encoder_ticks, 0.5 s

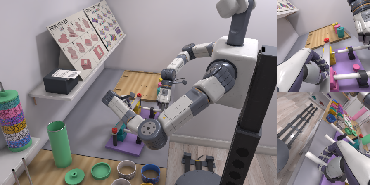R joints 65 35 -95 117 74 -47 -17, 338 12 81, -2 0 -100, -14 99 1, 9, tips 17 35 124, 26 59 125, 6 59 125, -10 43 56, -22 41 51. L joints 44 47 -51 89 104 -63 -39, 512 152 124, -23 -30 -93, -42 89 -18, 4, tips 15 -38 124, 24 -56 126, 7 -58 126, -10 -41 66, -21 -39 59. Torso joints 729. Base. Camera 4 1099 861, 37 -78 -50, -90 -43 1
2782,2443,967,3383,2891,1513,1850,9,17,35,124,26,59,125,6,59,125,-10,43,56,-22,41,51,2544,2578,1471,3062,3237,1326,1606,4,15,-38,124,24,-56,126,7,-58,126,-10,-41,66,-21,-39,59,729,0,0,2048

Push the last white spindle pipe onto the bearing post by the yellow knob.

2797,2422,986,3305,2962,1508,1772,0,19,77,99,19,34,113,5,37,113,-10,43,56,-22,41,50,2537,2567,1464,3037,3236,1323,1589,18,9,-23,126,24,-56,126,6,-57,126,-10,-41,66,-21,-39,59,728,0,0,2048
